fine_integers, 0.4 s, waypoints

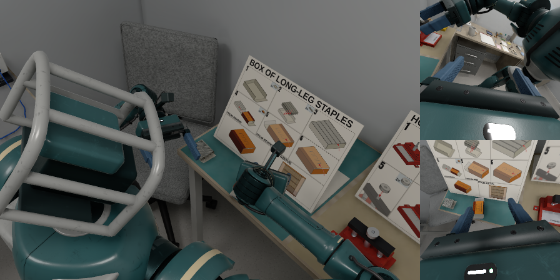R 470 -132 224, 75 16 -64, 21 -98 1, 77. L 338 66 257, -43 -88 -21, -90 38 23, 110. Base. Camera -170 -417 1076, 55 41 -73, 60 -80 0
47021,-13237,22407,-27555,-2952,-12902,7678,33754,6606,25750,11438,-14213,6321,11000,0,0,0

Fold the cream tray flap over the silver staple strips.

47021,-13245,12483,-27553,-2946,-12903,7678,33754,6604,15845,11435,-14217,6324,11000,18,-22,5
